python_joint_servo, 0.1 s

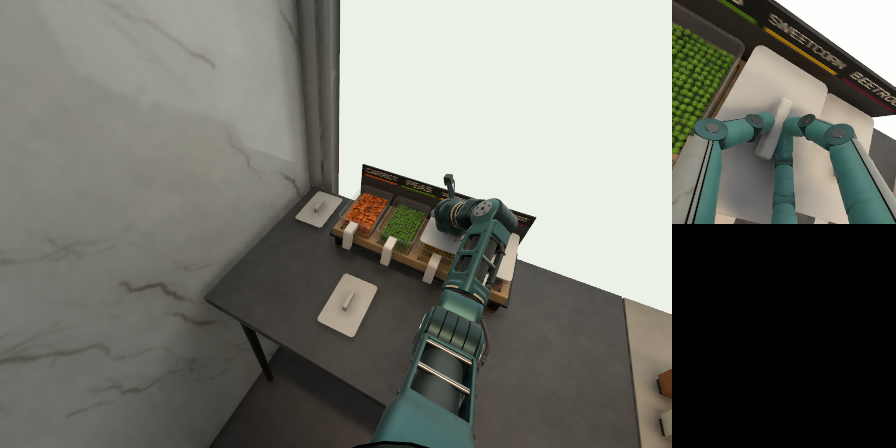R joints 2 49 59 42 -73 74, 774 48 1076, 66 -2 -75, -2 -100 1, 7, tips 0 -20 152, 7 4 150, -7 4 148. Torso joints 766. Base. Camera 102 41 1663, 62 34 -71, 49 -87 0
arm.servo_j([0.035, 0.856, 1.028, 0.739, -1.275, 1.284])
arm.gripper.move(0.007)
arm.move_thumb(0.000, -0.020, 0.152)
arm.move_index(0.007, 0.004, 0.150)
arm.move_middle(-0.007, 0.004, 0.148)
torso.move(0.766)
base.move(0.000, 0.000, 0.000)

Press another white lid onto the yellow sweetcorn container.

arm.servo_j([0.033, 0.853, 0.998, 0.750, -1.240, 1.261])
arm.gripper.move(0.020)
arm.move_thumb(0.001, 0.015, 0.129)
arm.move_index(-0.017, -0.021, 0.123)
arm.move_middle(0.009, -0.011, 0.134)
